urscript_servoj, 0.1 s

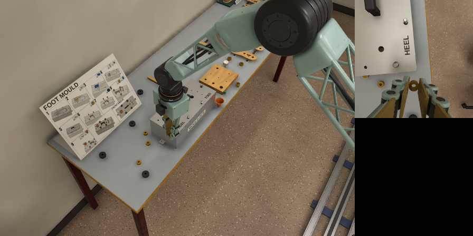R joints 3 50 92 1 38 100, 879 -34 155, 0 1 -100, -97 23 0, 20. Torso joints 204. Base. Camera 428 548 1187, 36 -50 -79, -81 -59 1
servoj([0.0449, 0.8692, 1.6115, 0.0195, 0.6598, 1.7472])
rq_move(227)
set_torso([0.204])
set_base([0.000, 0.000, 0.0000])

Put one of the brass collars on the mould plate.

servoj([0.1018, 0.8567, 1.5962, -0.0052, 0.6858, 1.7203])
rq_move(240)
set_base([0.000, 0.000, 0.0001])
